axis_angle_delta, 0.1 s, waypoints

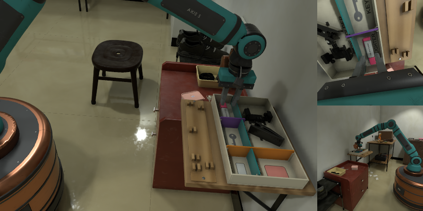R 954 57 681, 0 1 -100, -100 1 0, 29. Base. Camera 691 -646 1209, 3 78 -63, 100 3 8

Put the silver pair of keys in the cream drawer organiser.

position: 0.3 5.7 3.1; rotation: 0.00 0.00 -1.00 13.9
base: 0.0 -0.1 0.0
